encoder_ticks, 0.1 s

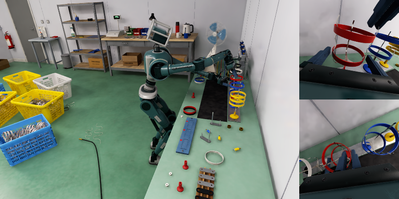R joints 100 13 -93 53 72 -83 65, 687 -150 236, 44 -21 -87, -43 -90 0, 15. L joints 60 8 -71 61 -16 -9 74, 691 -90 140, 76 -64 -9, -64 -76 1, 110. Torso joints 361. Base. Camera 113 -1751 887, -9 88 -47, 100 7 -6
3186,2199,992,2647,2862,1105,2793,15,2730,2144,1245,2743,1870,1951,2890,110,361,0,0,2048

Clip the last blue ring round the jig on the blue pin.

3216,2186,1004,2617,2877,1079,2767,15,2741,2264,1189,2934,1876,1867,2946,110,361,0,0,2048
